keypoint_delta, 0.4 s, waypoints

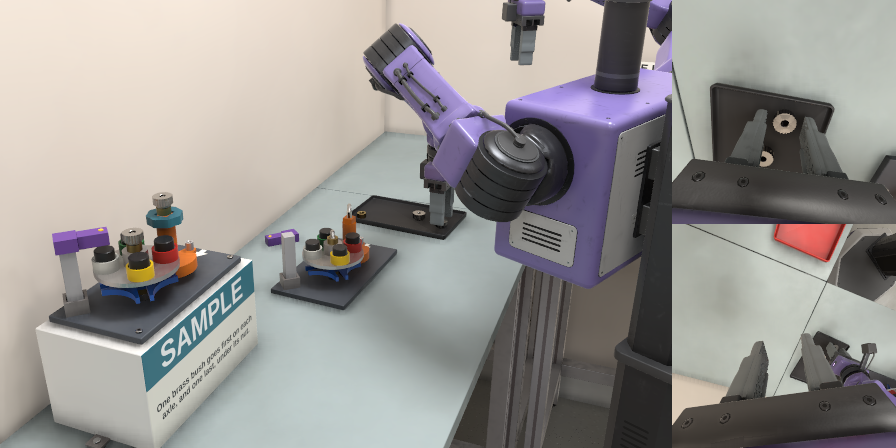R 396 328 1616, 0 100 0, 13 0 -99, 40. L 214 622 1441, 0 100 0, -47 0 -88, 40. Base. Camera 653, -1 41 91, 100 1 0

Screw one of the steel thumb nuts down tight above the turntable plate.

R500500500 L500514500500500500500500500 B500500500
